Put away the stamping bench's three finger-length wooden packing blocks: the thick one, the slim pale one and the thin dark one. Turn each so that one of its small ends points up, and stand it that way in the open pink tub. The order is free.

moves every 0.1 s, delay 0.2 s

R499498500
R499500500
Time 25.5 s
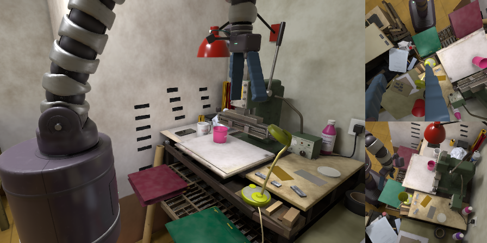C517 R545535417500600500477500597116e490439406

R499505500e501507500
R499512500e500514500
R499518500e500520500
R499522500e501522500
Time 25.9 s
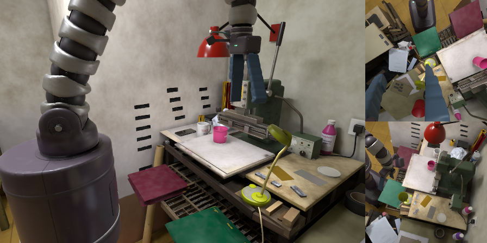C517 R546538417500600500477500597116e490442406

R499523500e501522500
R498518500e500520500
R498519500e500521500
R499519500e501521500
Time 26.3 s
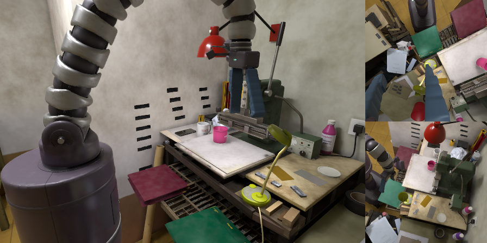C517 R546548417500600500477500597116e490451406

R499519499e501521500
R498519499e500521500
R498518500e500521501
R499519500e501522501
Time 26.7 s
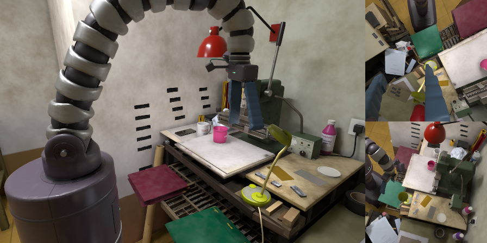C517 R546558417500600500477500597116e490460406

R499521500e501522500
R499519500e501521500
R499518500e501520500
R499517500e500520500
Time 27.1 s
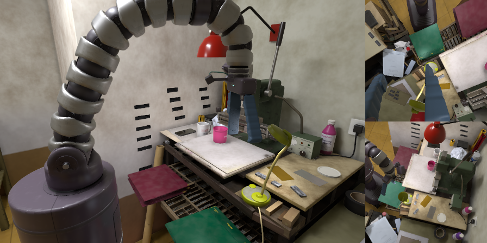C517 R546567417500600500477500597116e490470406

R499511500e499518501
R499505500e499511501
R499500500
hold
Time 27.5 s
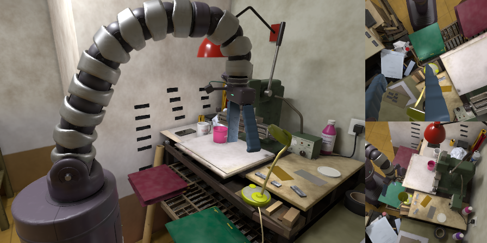C517 R545573417500600500477500597116e490477406

hold
hold
R498499506501499499480
R496500515501497498500
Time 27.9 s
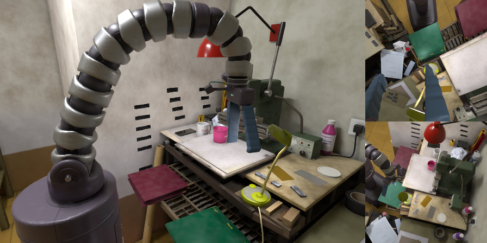C517 R545572417500600500477500597116e490476406

R492501529502495496500
R489502541504492494500
R487502552505490492500
R487503560506489491500
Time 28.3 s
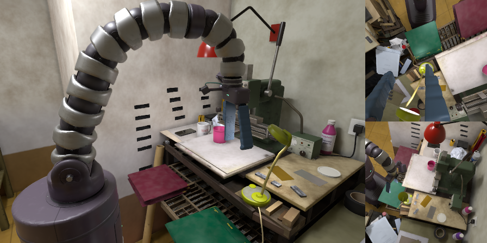C517 R543573429506600504469498595096e485475411

R488504563507488491500
R489505564508486490500
R490507562509486490500
R493508564509485489500
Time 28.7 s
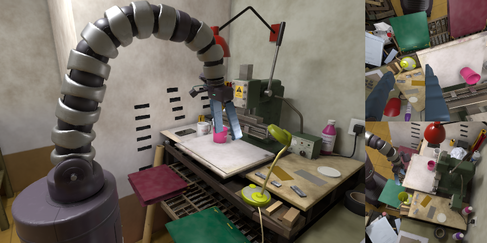C517 R539576456518598513452497587096e477475421

R494509563509485489500
R494510563509485489500
R496508560509486489500
R497509558509487489500
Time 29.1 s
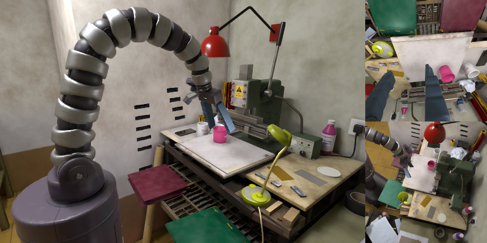C517 R537580484528592528433498574096e473479430

R498512553508488491500
R499514548507489492500
R502514541506492494500
R503513532505494495500
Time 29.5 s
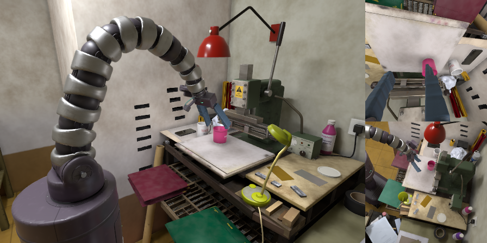C517 R537585508534584542420502561096e475486440

R503511522504496497500
R502507515503498498500
R502504509502499498500
R501502504502499499500
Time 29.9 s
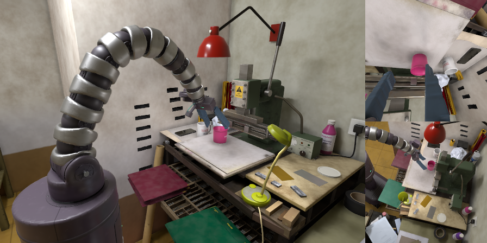C517 R538591520535581547417503556096e479492446

R500501501
hold
hold
R499498499
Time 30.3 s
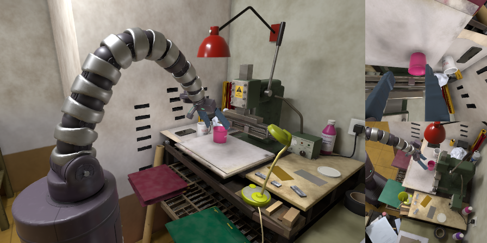C517 R539592521535580549416503555096e480493446

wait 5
R499497498
hold
R499497498
hold
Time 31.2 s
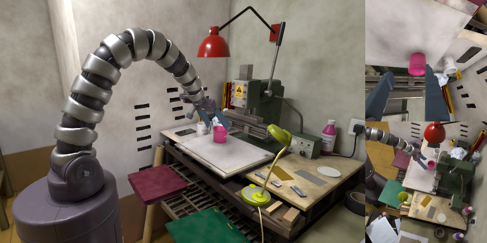C517 R539592521535580549416503555096e480493446

hold
R500501501
R501504505500500499500
R504509510
R506512514499499498500
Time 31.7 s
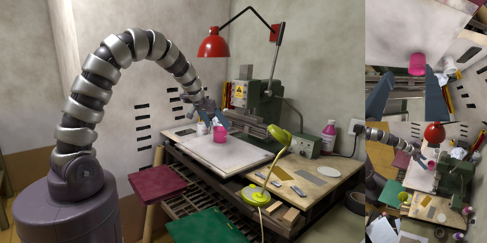C517 R539593522535580549416503555096e480494447

R508513515
R507512515
R507513512
R507511510
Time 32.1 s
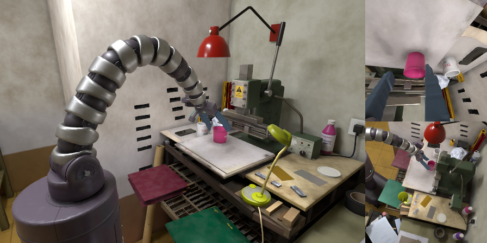C517 R543599529536580548416505554096e483500455

R507507507
R506505504
R504503502
R502501501
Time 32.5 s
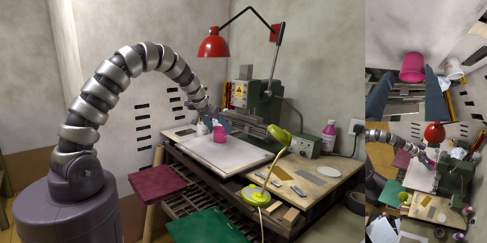C517 R546604533536580548416505554096e486505459

hold
R499498499500500499478
hold
hold
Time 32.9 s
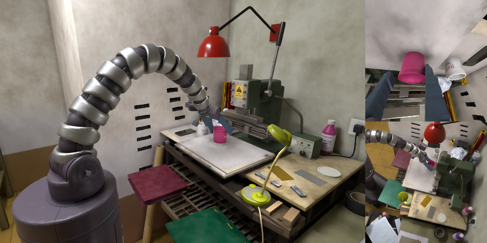C517 R547605533536580548416506554092e487506459

hold
hold
hold
R500496499500500500505
R499494497
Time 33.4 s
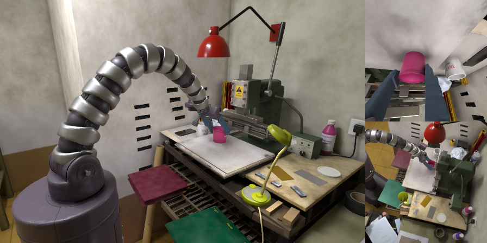C517 R547605533536580548416506554081e486506459

R497492492500499500500
R495490484500497500500
R493490473500493500500
R491491464500490500500
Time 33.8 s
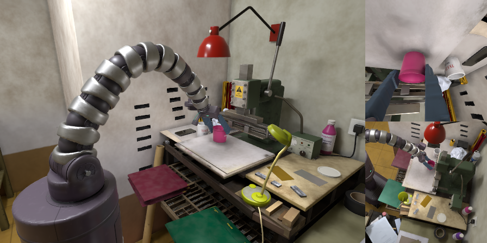C517 R546602530536580549415506552081e486503455

R488493457500489501500
R487496454500488501500
R486499453499487501500
R487500453499488501500
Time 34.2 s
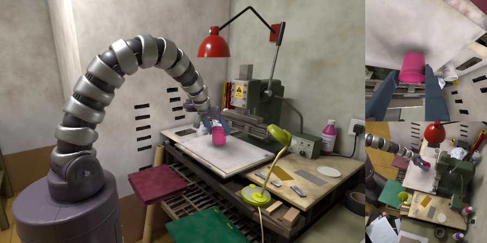C517 R541600513528579555408506539081e491500432

R488502456499488501500e509505451
R488503460499489501500e507506457
R491504470499492502500
R494505479499495501500
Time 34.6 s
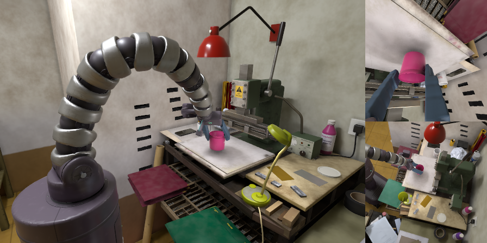C517 R535601494519579559403507522081e494502409

R498506488499497500500
R499506495
hold
R499501499499500500500
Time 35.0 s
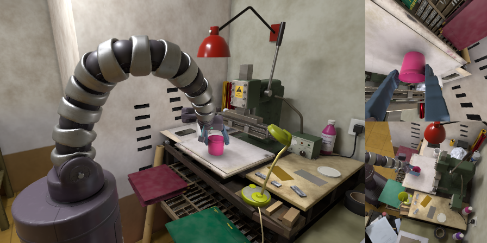C517 R534604488515579559402505517081e495505403

hold
hold
hold
R499499500500500500515
hold
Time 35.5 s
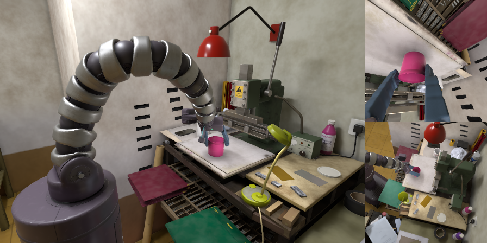C517 R534605488515580558402505517081e495505404

hold
R500498499
hold
hold
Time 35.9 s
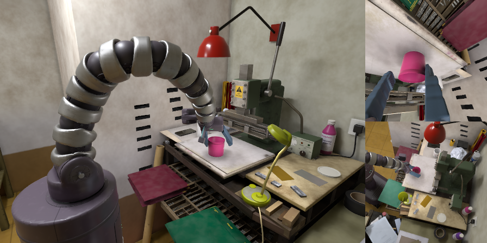C517 R534605488515580558402505517096e495506404

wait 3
R498498500
hold
R499499500
hold
hold
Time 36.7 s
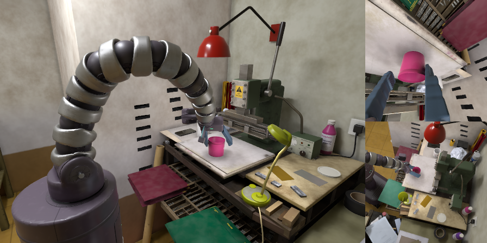C517 R534605488515580558402505517096e495505404

R498497498
R498494496
R497489492
R495483486
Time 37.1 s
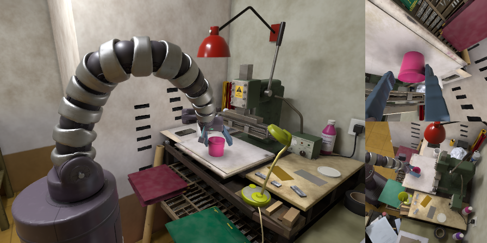C517 R533605488515580558402505517096e495505403

R494477478501503502500
R495473471503508506500
R498475465506515512500
R502479459509523517460
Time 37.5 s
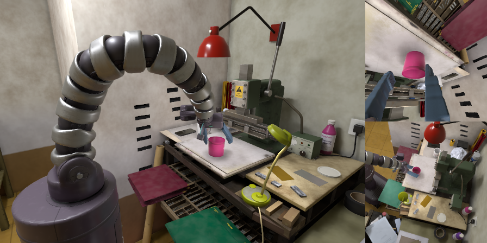C517 R532597481516579559402504521096e489499394

R507485454512530522460
R511492451514535527460
R514498451515536529460
R516502451515536529465
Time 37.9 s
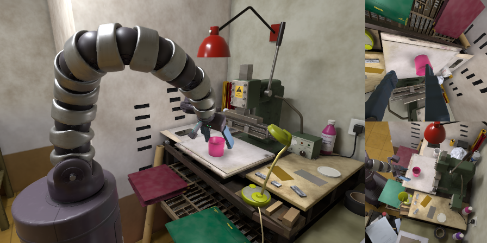C517 R533590462519574565420473554072e483500372

R518504452514535529500
R519505452515536529500
R520505452516535529500
R520506452516534529500e497510473
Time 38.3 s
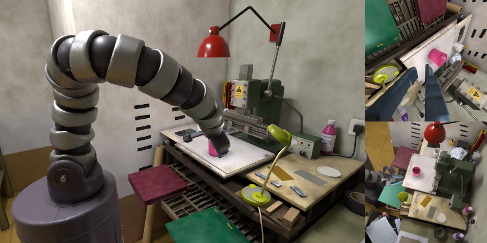C517 R540591440526566571477433571026e479507354

R519506454516533529500e498506478
R519505453517533529500
R518505453517531528500
R520505451518532529500
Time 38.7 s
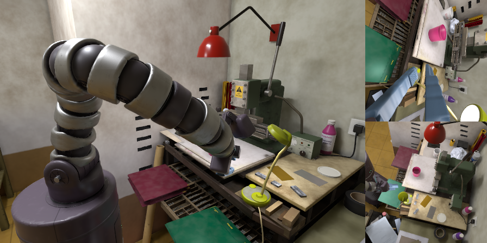C517 R548594419535559572541421545026e477512342

R519504452518532528500
R518505454519531528500
R519509456519530527500
R519511461518528525500
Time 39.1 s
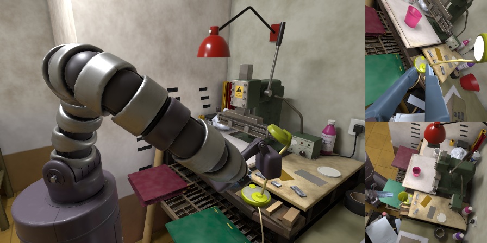C517 R556597397546555570581443492026e476516333

R516512470516525522500
R514513477514522518500
R511512485511517513500
R508510491507512509500
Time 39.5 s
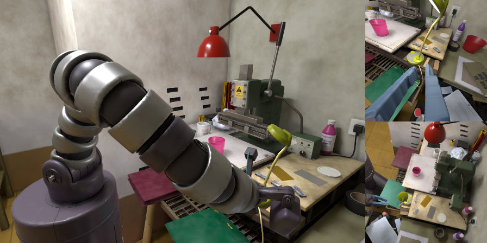C517 R564603381554553566583482447026e479520329

R504507496504507506500
R502503500502504503500
R500501501
R499499501500501500500
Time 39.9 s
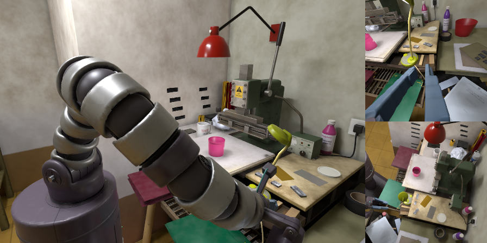C517 R567607377557553563574499433026e481523328

R499499500
hold
hold
hold
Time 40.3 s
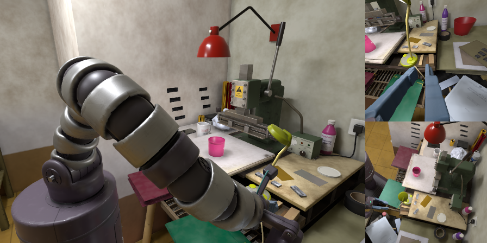C517 R567608377558553562573500432026e481523328

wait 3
R499498501
hold
hold
R501501502502499499500
R505505504504497497500
R510512507508495494500
R514517510512493492500
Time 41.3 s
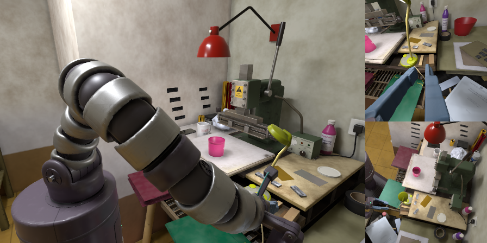C517 R569609378557550565575500434026e483527327

R514519508512494492500
R512517506511495493500e528545505
R511516506510495493500e531544506
R512517507510495492500e532548506
